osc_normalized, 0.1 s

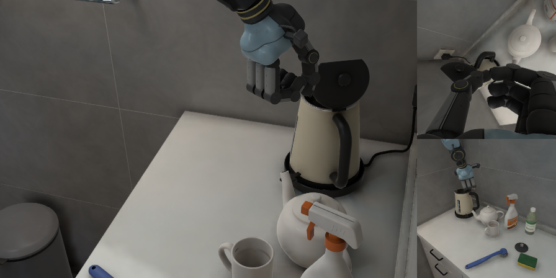R 889 -116 1131, 49 -7 -87, -84 -31 -44, 0, tips 0 0 176, 30 14 132, 0 14 132, -30 14 132. Camera 517 -1011 1725, 16 79 -59, 97 -23 -4

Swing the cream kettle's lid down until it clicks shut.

[0.068, 0.036, -0.014, -0.001, -0.007, 0.012, 1.00, 0.000, 0.000, 0.000, 0.000, 0.000, 0.000, 0.000, 0.000, 0.000, 0.000, 0.000, 0.000]
